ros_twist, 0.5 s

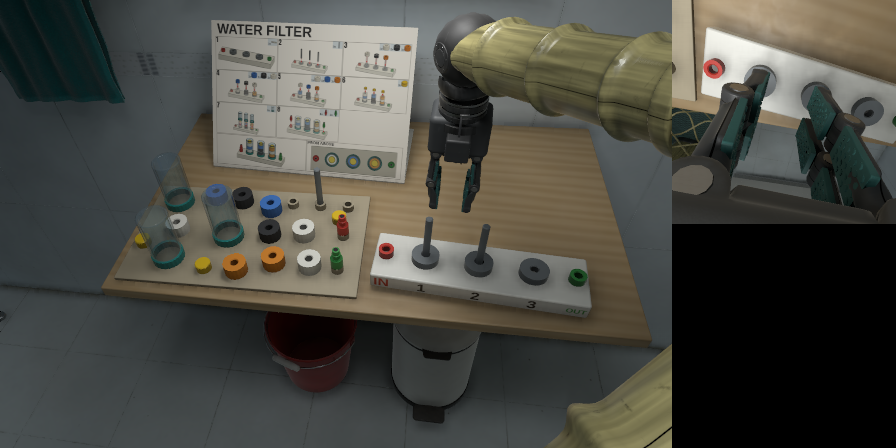R 765 -242 174, -1 0 -100, 14 -99 0, 36. Base. Camera 159 -322 722, 63 29 -72, 36 -93 -6

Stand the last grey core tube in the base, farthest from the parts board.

twist: {linear: {x: 0.053, y: 0.225, z: -0.013}, angular: {x: 0.00, y: 0.00, z: 0.00}}
gripper: {position: 0.036}
cmd_vel: {linear: {x: 0.000, y: 0.000}, angular: {z: 0.000}}
